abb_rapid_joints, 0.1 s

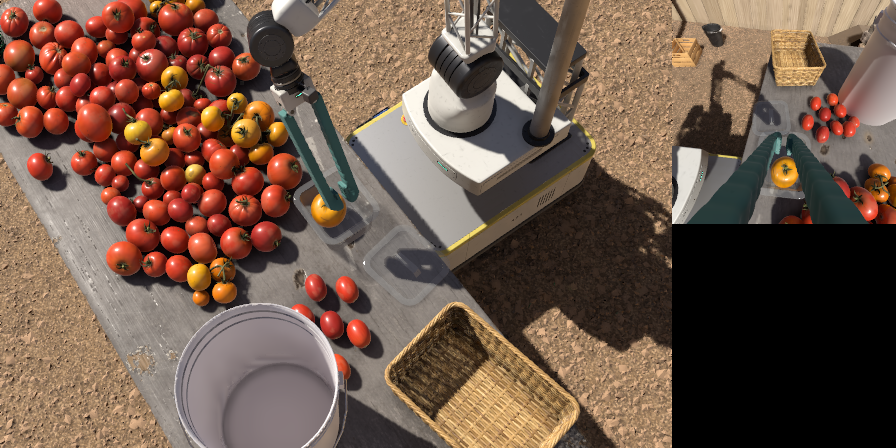R joints 3 0 121 35 65 -109, 576 190 175, 0 52 -85, 100 -1 0, 12. Torso joints 159. Camera 974 955 1895, -18 -38 -91, -82 56 -7
MoveAbsJ [2.6,0.3,120.6,34.9,65.2,-108.9], vmax, fine, tool0;
g_MoveTo 11.8;
Set_torso [159.4];

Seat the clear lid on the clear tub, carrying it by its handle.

MoveAbsJ [1.6,0.1,120.6,34.5,64.8,-108.3], vmax, fine, tool0;
g_MoveTo 41.7;
